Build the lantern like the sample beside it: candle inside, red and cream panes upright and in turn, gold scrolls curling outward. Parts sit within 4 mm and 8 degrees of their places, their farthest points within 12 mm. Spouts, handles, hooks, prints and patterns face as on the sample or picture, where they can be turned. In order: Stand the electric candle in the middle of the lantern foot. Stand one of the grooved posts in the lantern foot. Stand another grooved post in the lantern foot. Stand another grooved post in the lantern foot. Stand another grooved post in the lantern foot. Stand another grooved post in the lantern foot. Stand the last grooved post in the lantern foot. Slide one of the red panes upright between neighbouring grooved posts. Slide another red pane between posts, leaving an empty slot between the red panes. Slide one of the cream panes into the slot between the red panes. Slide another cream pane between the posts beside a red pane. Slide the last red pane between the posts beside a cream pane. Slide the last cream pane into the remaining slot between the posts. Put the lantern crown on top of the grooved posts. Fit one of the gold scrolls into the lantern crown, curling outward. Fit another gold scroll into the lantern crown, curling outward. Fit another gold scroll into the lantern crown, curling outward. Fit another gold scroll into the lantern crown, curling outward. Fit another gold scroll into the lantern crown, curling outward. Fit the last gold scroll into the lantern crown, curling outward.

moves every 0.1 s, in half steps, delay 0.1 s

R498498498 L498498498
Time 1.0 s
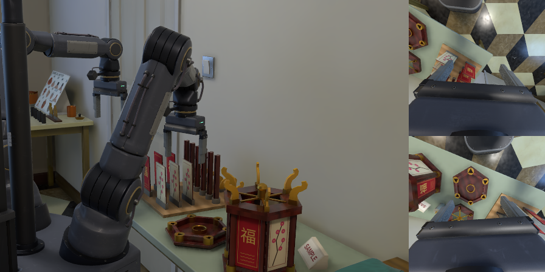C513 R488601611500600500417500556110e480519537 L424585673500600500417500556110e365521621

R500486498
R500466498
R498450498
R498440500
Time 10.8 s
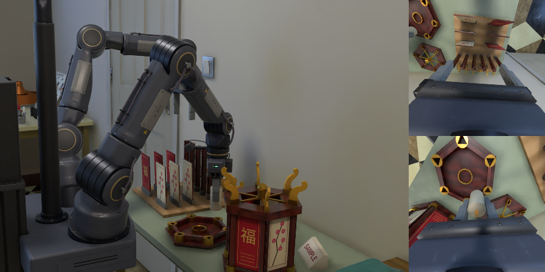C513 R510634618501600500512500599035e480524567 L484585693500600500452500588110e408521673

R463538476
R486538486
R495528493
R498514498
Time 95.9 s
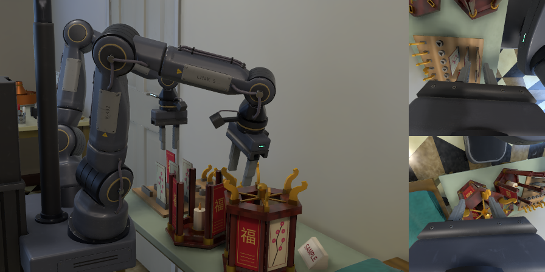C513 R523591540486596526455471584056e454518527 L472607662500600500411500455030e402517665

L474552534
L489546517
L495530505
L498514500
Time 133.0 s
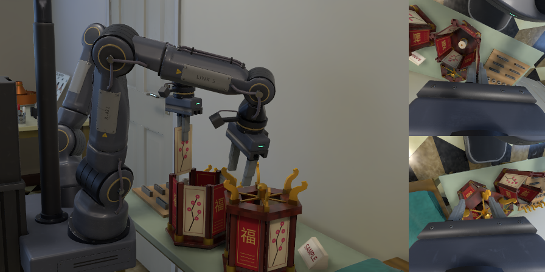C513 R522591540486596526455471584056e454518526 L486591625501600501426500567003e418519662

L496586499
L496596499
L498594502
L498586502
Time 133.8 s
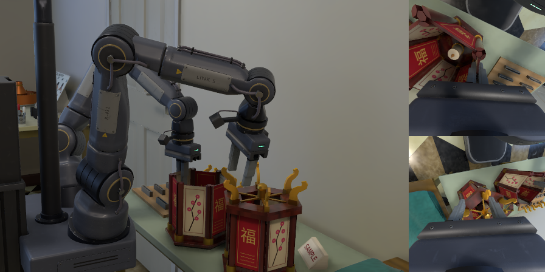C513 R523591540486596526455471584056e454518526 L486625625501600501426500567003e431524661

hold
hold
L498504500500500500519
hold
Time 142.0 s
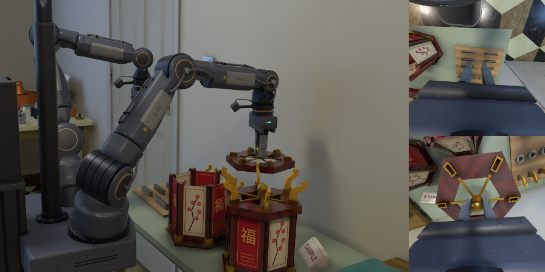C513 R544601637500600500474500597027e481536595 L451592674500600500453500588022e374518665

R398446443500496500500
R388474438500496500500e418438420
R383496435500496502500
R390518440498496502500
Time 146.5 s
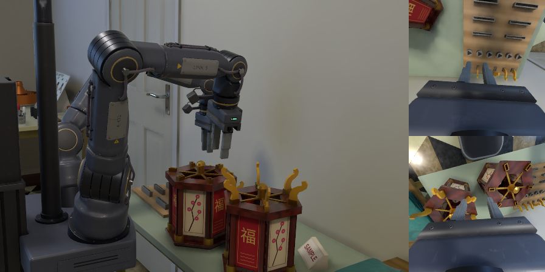C513 R513586572492598518460480589048e454522517 L508615685499600499453500588026e431532679

R533496384513490506500e496520463 L606562521
R530504389509492506500e501512480 L594566517
R525514407e504508488 L567568513
R520522428 L537566508
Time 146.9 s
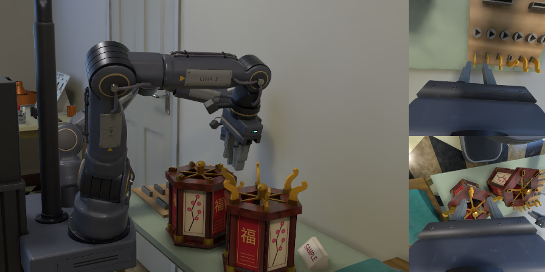C513 R520586547486595527455470584048e454527507 L530629688499600500453500588026e453551679

R509524459 L513548506
R501522482 L502530502
R499512496 L498514500
hold
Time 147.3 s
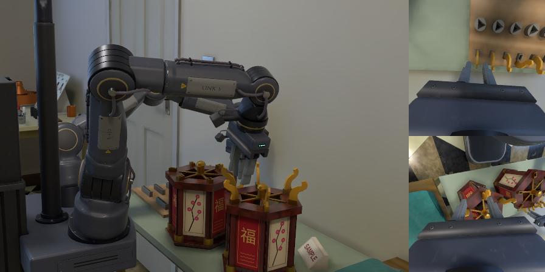C513 R523591539486596526455470584048e454528505 L533638689500600500453500588026e458559679

L498498502
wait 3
R496498501 L498498502
hold
R496498501 L496498501
L496498501
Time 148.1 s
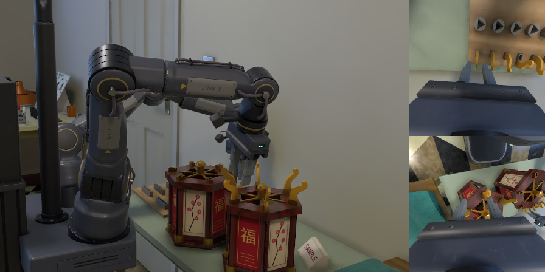C513 R523591539486596526455471584048e454528506 L533639689500600500453500588026e458559679

hold
hold
L498518500
L498538500
L498552502
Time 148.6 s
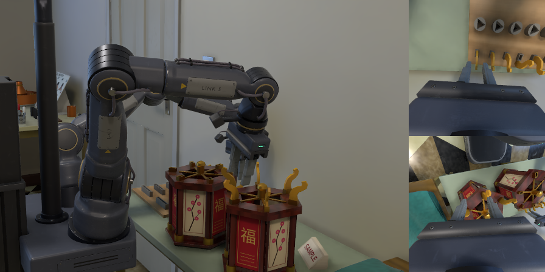C513 R522591539486596526455471584048e454528506 L533640689500600500453500588026e458560679

L498552502502502498500
L498540502
L498526500500500500500
L498514500
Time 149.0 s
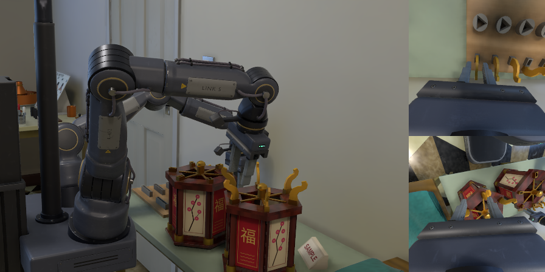C513 R523591539486596526455471584048e454528506 L533650690500600501454499589026e460564680

hold
L498498502
hold
L498498500500500500474
L498498500
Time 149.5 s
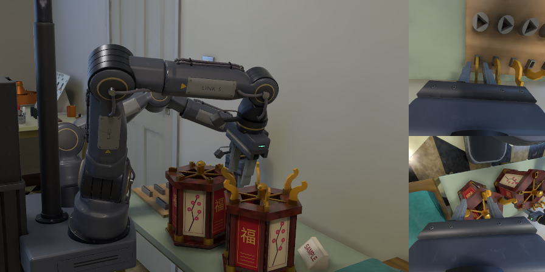C513 R523591539486596526455471584048e454528506 L533652690500600500453500588026e461565680

hold
hold
hold
hold
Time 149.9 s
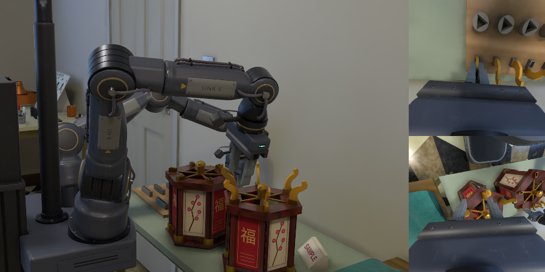C513 R523591539486596526455471584048e454528506 L533652690500600500453499588006e461565680

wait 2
L498476500
L496450497
L494420487500504498500
L489402470500510500500
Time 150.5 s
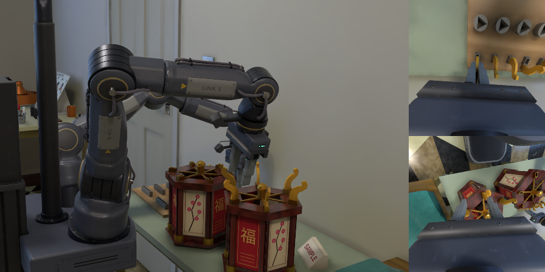C513 R523591539486596526455471584048e454528506 L533645689500600501454499589006e460562679

L484392449500522500500
L480398432500536500500
L475404417500552502500
L472414407500562502500e473456479
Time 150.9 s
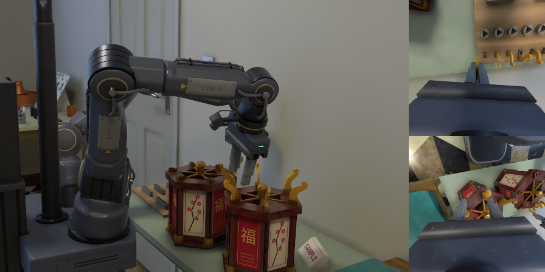C513 R522591539486596526455471584048e454528506 L530623677501600501473499596006e454549675

L471422400498572502500
L470430398498578502500
L468436394500582500500
L467442387500584500500
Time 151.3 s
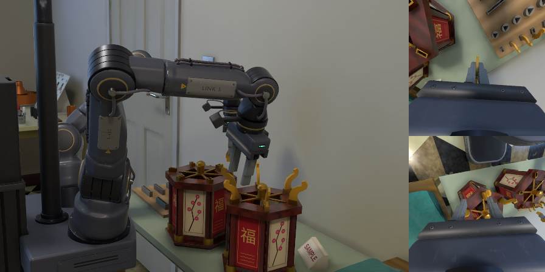C513 R523591539486596526455471584048e454528506 L524607655500600500528500596006e448540670

L468446385500582500500
L468452384500578500500
L468458384500572500500
L466464381498564502500
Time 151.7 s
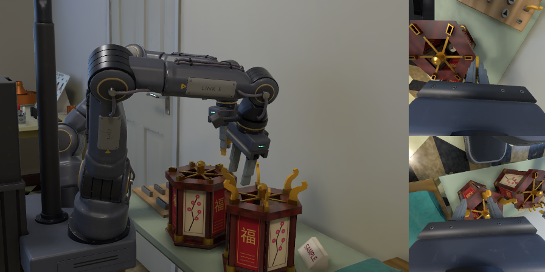C513 R523591539486596526455471584048e454528506 L518596630501600500578499563006e446535663

L466472383498550502500
L466478381500538500500
L469492390500520500500
L471506402500508500500
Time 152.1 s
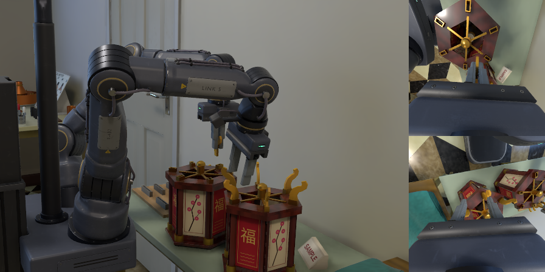C513 R522591539486596526455471584048e454528506 L511591604500600500595500533006e448534652

L480526434
L488542464
L492542487498500500500
L496528497e509508509
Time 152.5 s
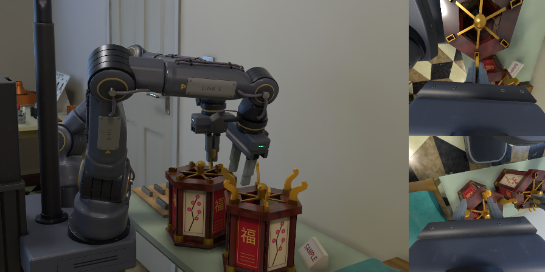C513 R523591539486596526455471584048e455528506 L507597591500600501595500531006e450535644

L498514502
hold
hold
hold
L498504502
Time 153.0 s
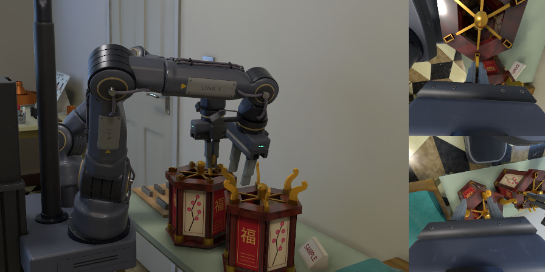C513 R522591539486596526455471584048e455528506 L507600591500600500595500531006e451536645

L498510502
L498516502
L498516500
L498516500
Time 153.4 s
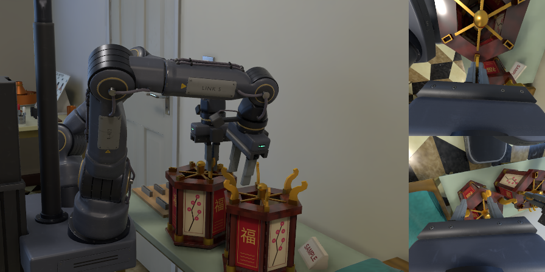C513 R522591539486596526455471584048e455528506 L507603591500600500595500531006e451536646

L496516501
L498520502
L498524502
hold
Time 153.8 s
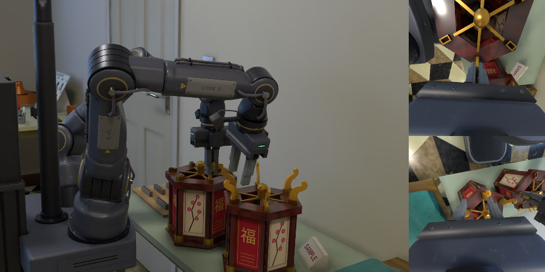C513 R522591539486596526455471584048e455528506 L507606591500600500595500531006e452537646

hold
L498510502
L498504502
L498502502
hold
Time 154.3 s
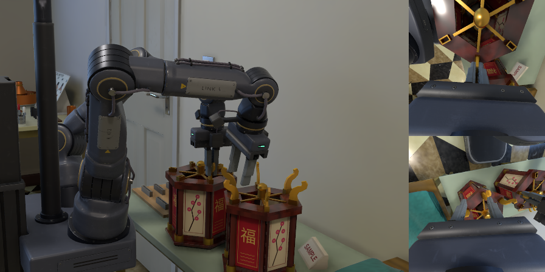C513 R522591539486596526455471584048e455528506 L507606591500600500595500531006e452537646

hold
L496502501500500500517
hold
hold
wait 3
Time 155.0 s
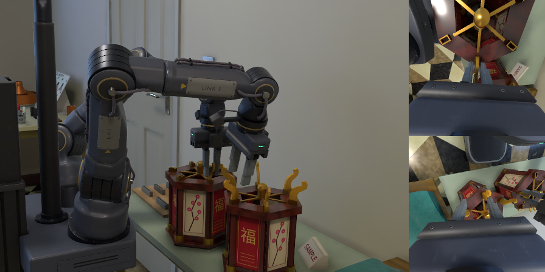C513 R523591539486596526455471584048e455528506 L507606591500600500595500531023e452537646

hold
hold
L498478500500500498503
L498454502
L497436504500500500500
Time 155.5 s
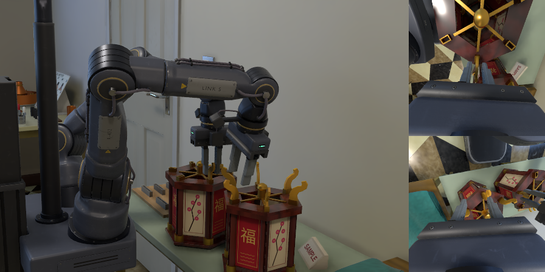C513 R523591539486596526455471584048e454528506 L507604591500600500595500531023e452536646

L500432512
L506448539500502500500
L511474573500506500500
L517500600500514500500
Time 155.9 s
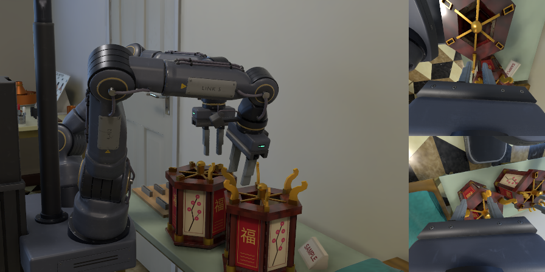C513 R522591539486596526455471584048e455528506 L509592597500600500595500530026e449534647

L518514614500526500500
L519524621500538500500
L519530621500548500500
L518532616500556498500
